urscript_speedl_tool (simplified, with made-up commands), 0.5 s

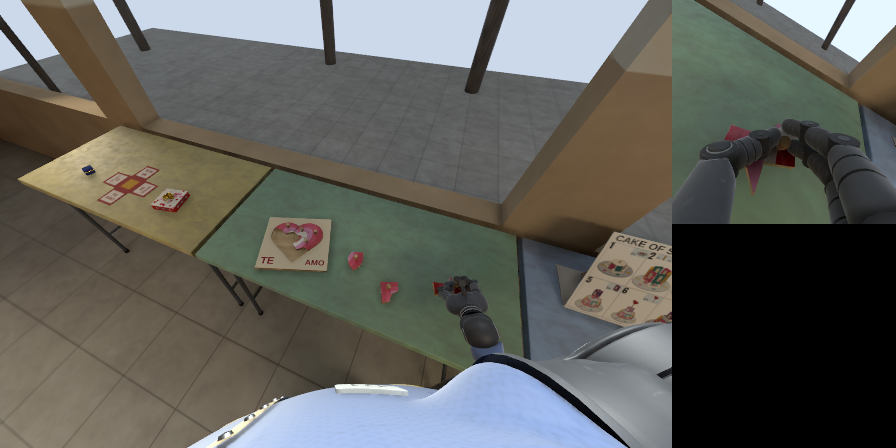R 410 786 389, 23 58 78, 94 -32 -4, 3, tips 0 -15 177, 15 7 176, -15 15 179. Base. Head -10 50. Camera 880, 0 77 64, 100 1 0

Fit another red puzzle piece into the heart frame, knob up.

speedl(in_tool([0.106, -0.208, 0.025, 0.21, 0.10, -0.19]), a=5)
rq_move(255)
set_thumb([0.000, 0.000, 0.000])
set_index([0.000, 0.000, 0.000])
set_middle([0.000, 0.000, 0.000])
set_base([0.000, 0.000, 0.000])
set_head([0.00, 0.00])
